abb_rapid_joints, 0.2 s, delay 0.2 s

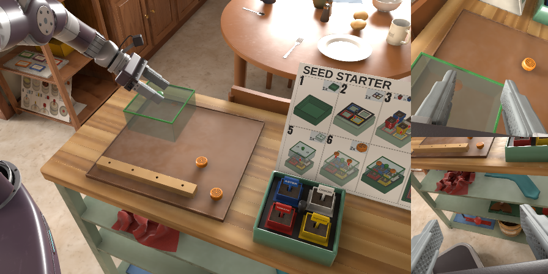R joints 53 47 15 128 65 55 -8, 290 -216 1024, 33 80 -50, 92 -40 -4, 94. L joints 58 47 49 40 -121 -63 -129, 458 510 997, 65 -41 -65, -53 -85 0, 55. Torso joints 834. Base. Camera 284 -286 1609, 25 66 -71, 92 -39 -4
T_ROB_R: MoveAbsJ [53.0,46.8,15.5,128.0,65.2,55.0,-8.4], vmax, fine, tool0;
T_ROB_R: g_MoveTo 94.0;
T_ROB_L: MoveAbsJ [58.5,47.4,48.9,39.8,-120.7,-62.8,-128.7], vmax, fine, tool0;
T_ROB_L: g_MoveTo 55.4;
Set_torso [834.4];
Set_base [0.0,0.0,0.0];

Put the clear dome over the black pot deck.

T_ROB_L: MoveAbsJ [63.5,58.9,38.5,31.9,-124.4,-68.5,-124.4], vmax, fine, tool0;
Set_base [0.1,0.0,0.0];
